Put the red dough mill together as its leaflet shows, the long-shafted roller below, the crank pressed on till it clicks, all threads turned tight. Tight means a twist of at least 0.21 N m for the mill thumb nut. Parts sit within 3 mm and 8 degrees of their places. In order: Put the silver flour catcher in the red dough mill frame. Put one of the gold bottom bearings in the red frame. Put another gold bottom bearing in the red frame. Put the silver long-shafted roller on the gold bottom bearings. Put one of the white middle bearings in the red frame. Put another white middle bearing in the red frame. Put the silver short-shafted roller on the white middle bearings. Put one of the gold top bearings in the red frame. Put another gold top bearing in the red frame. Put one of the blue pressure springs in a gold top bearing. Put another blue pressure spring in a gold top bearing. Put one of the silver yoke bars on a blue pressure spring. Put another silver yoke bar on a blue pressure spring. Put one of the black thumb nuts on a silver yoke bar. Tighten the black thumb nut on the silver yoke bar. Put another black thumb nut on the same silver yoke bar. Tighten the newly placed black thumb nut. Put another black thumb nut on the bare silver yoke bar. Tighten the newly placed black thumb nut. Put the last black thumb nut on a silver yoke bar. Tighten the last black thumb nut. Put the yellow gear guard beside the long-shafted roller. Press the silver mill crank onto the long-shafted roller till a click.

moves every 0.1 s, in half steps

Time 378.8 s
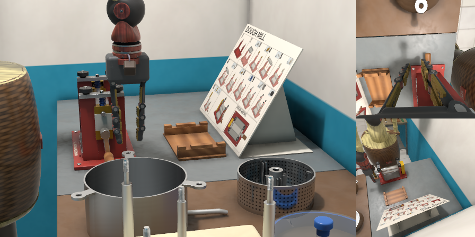C517 R469602565499600499402499481034e424439573

hold
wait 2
R498484501
R498468501500500500540
R499442498500500500540
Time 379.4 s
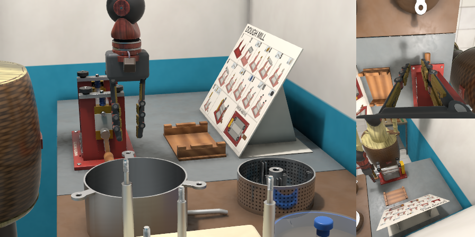C517 R469599565499600499402499481034e422437573

R498422497500500500540
R499408494500500500540
R501404490501500502540
R502406487501500502540
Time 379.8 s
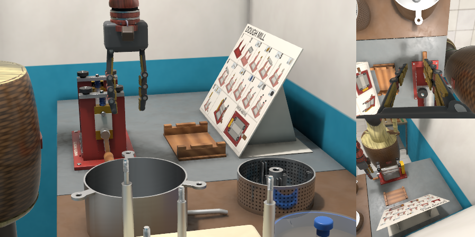C517 R469581564500600499402500481054e409428575

R502412487500500500540
R501424490500498500540
R500438493501498502540
R501456497501500502540
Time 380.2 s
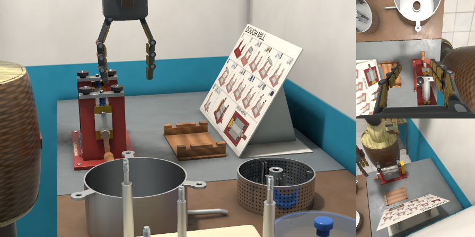C517 R470565562500600499402500480089e398422576

R500474500500500500540
R498488501500500500534
R497494499
hold
